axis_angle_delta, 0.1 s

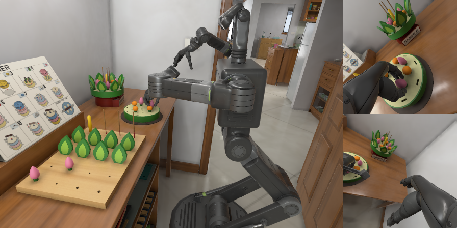R 283 -413 273, 0 0 -100, 93 -37 0, 96, tips 15 -12 123, 21 106 124, 4 106 125, -13 107 122, -28 104 102. L 434 -209 75, 2 4 -100, -100 0 -2, 24, tips 15 -27 124, 24 -65 125, 6 -66 125, -10 -43 56, -22 -42 51. Base. Camera 186 954 536, 10 -91 -40, -99 -13 5

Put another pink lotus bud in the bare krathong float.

right position: 0.0 0.0 0.0
left position: 0.0 0.0 0.0; gripper: 2.9; thumb: 0.0 0.3 0.0; index: 0.0 -0.3 0.0; middle: 0.0 -0.3 0.0; ring: 0.0 0.0 0.0; little: 0.1 0.1 0.0
base: 0.0 0.0 0.0
